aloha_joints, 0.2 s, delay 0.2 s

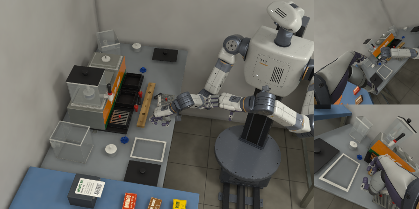R joints 26 8 4 106 -32 -106 47, 548 -391 143, 7 -7 -100, 36 -93 9, 11, tips 17 29 106, 18 65 108, 6 43 74, -10 40 66, -21 39 59. L joints 84 7 -42 69 97 -82 -30, 573 -87 458, 0 -36 -93, 0 93 -36, 96, tips 15 12 123, 21 -106 124, 4 -106 125, -13 -107 122, -28 -104 102. Torso joints 620. Base. Camera 1542 194 1527, -59 -35 -73, -52 85 1
[1.474, 0.129, -0.733, 1.200, 1.688, -1.426, -0.532, 1.00, 0.015, 0.012, 0.123, 0.021, -0.106, 0.124, 0.004, -0.106, 0.125, -0.013, -0.107, 0.122, -0.028, -0.104, 0.102, 0.450, 0.136, 0.074, 1.853, -0.559, -1.855, 0.818, 0.11, 0.017, 0.029, 0.106, 0.018, 0.065, 0.108, 0.006, 0.043, 0.074, -0.010, 0.040, 0.066, -0.021, 0.039, 0.059, 0.620, 0.000, 0.000, 0.000]

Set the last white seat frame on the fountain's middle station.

[1.474, 0.128, -0.733, 1.199, 1.688, -1.426, -0.532, 1.00, 0.015, 0.012, 0.123, 0.021, -0.106, 0.124, 0.004, -0.106, 0.125, -0.013, -0.107, 0.122, -0.028, -0.104, 0.102, 0.517, 0.041, 0.028, 1.624, -0.590, -1.804, 0.922, 0.11, 0.017, 0.028, 0.106, 0.018, 0.066, 0.108, 0.006, 0.043, 0.074, -0.010, 0.040, 0.066, -0.021, 0.040, 0.059, 0.620, 0.000, 0.000, 0.000]
